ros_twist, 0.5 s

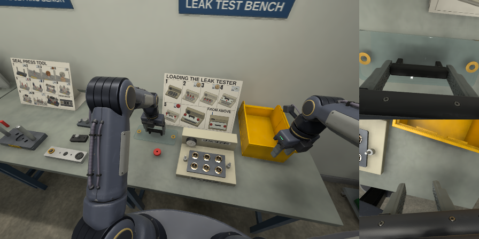R 399 -309 208, 0 0 -100, 34 -94 0, 44. L 544 236 43, 0 0 -100, -2 -100 0, 90. Base. Camera 51 13 702, 67 12 -73, 17 -99 0

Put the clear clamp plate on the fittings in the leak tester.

right_twist: {linear: {x: 0.001, y: 0.000, z: 0.000}, angular: {x: 0.00, y: 0.00, z: 0.00}}
right_gripper: {position: 0.044}
left_twist: {linear: {x: 0.001, y: -0.001, z: 0.053}, angular: {x: 0.01, y: 0.00, z: 0.00}}
left_gripper: {position: 0.080}
cmd_vel: {linear: {x: 0.000, y: 0.000}, angular: {z: 0.000}}
